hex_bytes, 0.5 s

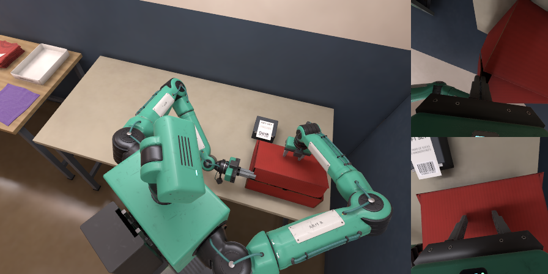R 412 1031 562, 0 100 5, 96 2 -29, 58. L 224 1050 471, 95 0 -30, 29 24 93, 2. Base. Camera 2019, 1 84 54, 100 -1 0

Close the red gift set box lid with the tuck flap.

8137FD8408008008007887FB80D8067F8809842F8C800800800
